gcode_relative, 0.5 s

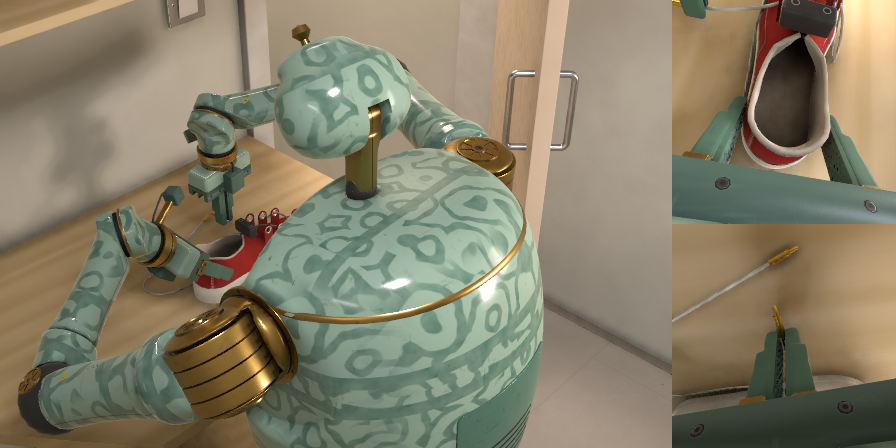R 568 -207 44, 6 -5 -100, 5 -100 5, 5. L 464 -82 59, -5 -74 -67, -100 7 -1, 63. Base. Camera -557 746 1041, 55 -61 -57, -75 -66 -1

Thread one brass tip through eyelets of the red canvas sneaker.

T1 G91 G1 X43.3 Y6.0 Z64.6 A-14.3 B-7.6 C26.0 S0.5
T2 G91 G1 X0.0 Y0.0 Z0.0 A0.0 B0.0 C0.0 S53.6
